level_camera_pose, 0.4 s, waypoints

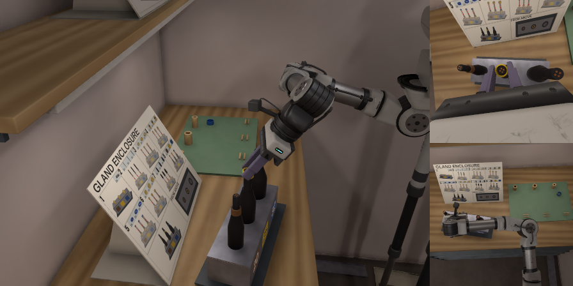R 72 481 723, -57 82 4, 8 0 100, 25. Base. Camera 708, -1 49 87, 100 1 0
R518620431443582504508500600025 B500500500

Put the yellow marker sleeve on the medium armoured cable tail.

R518629431443582504508500600000
